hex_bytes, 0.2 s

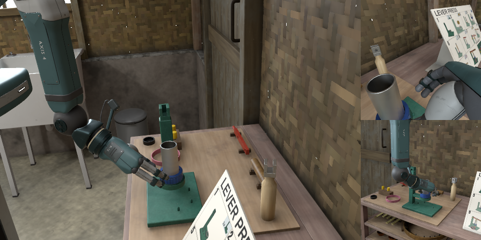R -87 452 687, 62 71 33, 45 2 -89, 52, tips 15 12 125, 24 79 125, 7 78 126. Base. Camera 584, -3 42 91, 100 7 0

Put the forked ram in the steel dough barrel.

81A8EB76A7E26E47678837FE8487F18007D28007FF7D17F3800800800
